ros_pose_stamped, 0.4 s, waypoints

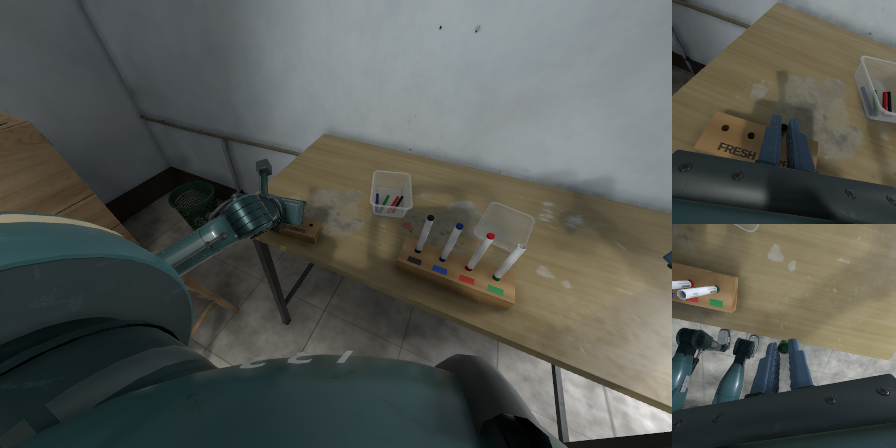R 497 -301 222, -1 0 -100, 44 -90 -1, 12. L 468 337 90, 80 19 -57, 23 -97 0, 8. Base. Camera 101 36 496, 62 31 -72, 45 -89 0
right_pose: {position: {x: 0.4970, y: -0.3006, z: 0.2219}, orientation: {x: -0.975, y: -0.223, z: 0.003, w: 0.003}}
right_gripper: {position: 0.0122}
left_pose: {position: {x: 0.4679, y: 0.3375, z: 0.0902}, orientation: {x: -0.880, y: -0.101, z: -0.461, w: 0.054}}
left_gripper: {position: 0.0083}
base: {forward: 0.0000, left: 0.0000, turn_left: 0.000}

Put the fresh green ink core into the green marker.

right_pose: {position: {x: 0.4973, y: -0.2998, z: 0.2219}, orientation: {x: -0.974, y: -0.226, z: 0.005, w: 0.001}}
right_gripper: {position: 0.0000}
left_pose: {position: {x: 0.4679, y: 0.3375, z: 0.1152}, orientation: {x: -0.880, y: -0.100, z: -0.461, w: 0.053}}
left_gripper: {position: 0.0000}
base: {forward: 0.0000, left: -0.0001, turn_left: 0.000}
